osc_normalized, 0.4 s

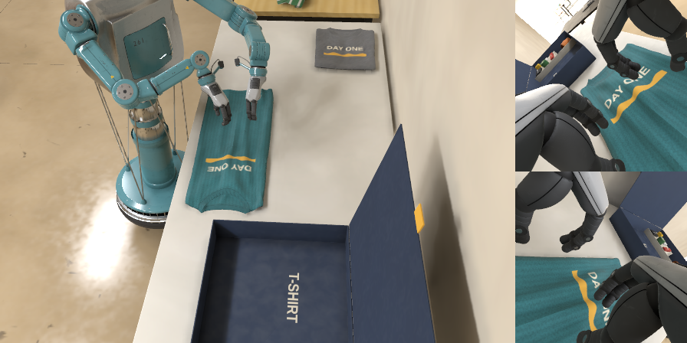R 522 -4 143, 0 0 -100, 97 -26 0, 45, tips 15 17 124, 21 76 125, 4 77 125. L 589 94 142, 0 0 -100, -58 82 0, 45, tips 15 -17 124, 21 -76 125, 4 -77 125. Base. Camera 1721 -1039 1434, -50 50 -71, 73 68 -3

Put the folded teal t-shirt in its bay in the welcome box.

[0.000, 0.000, 0.000, 0.000, 0.000, 0.000, 0.07, 0.000, 0.000, 0.000, 0.000, 0.000, 0.000, 0.000, 0.000, 0.000, 0.000, 0.000, 0.000, 0.000, 0.000, 0.000, 0.07, 0.000, 0.000, 0.000, 0.000, 0.000, 0.000, 0.000, 0.000, 0.000, -0.037, 0.627, -0.326]
